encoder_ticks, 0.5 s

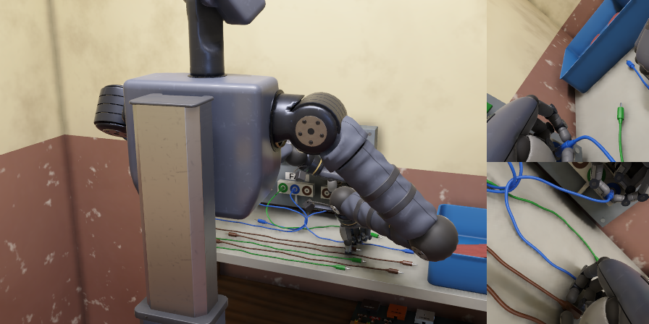R joints 5 47 -40 119 4 -68 56, 437 -249 -4, 3 -8 -100, 100 -6 3, 3, tips 17 34 106, 19 59 107, 7 44 74, -10 40 66, -21 39 60. L joints 61 -7 -75 44 102 -33 -69, 602 -218 87, 24 -34 -91, -2 93 -36, 1, tips 17 -35 106, 19 -58 110, 7 -45 63, -10 -42 56, -22 -42 51. Torso joints 761. Base. Camera -971 -455 673, 90 33 -28, 34 -94 -2
2108,2588,1598,3398,2098,1270,2684,3,17,34,106,19,59,107,7,44,74,-10,40,66,-21,39,60,2740,1974,1197,2553,3205,1669,1268,1,17,-35,106,19,-58,110,7,-45,63,-10,-42,56,-22,-42,51,761,0,0,2048

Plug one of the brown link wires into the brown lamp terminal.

2108,2588,1597,3396,2096,1271,2684,0,20,55,93,22,38,94,7,44,71,-10,40,63,-20,39,57,2750,1989,1161,2585,3233,1667,1244,7,18,-31,106,18,-63,109,7,-44,68,-10,-40,59,-21,-41,51,760,0,0,2048
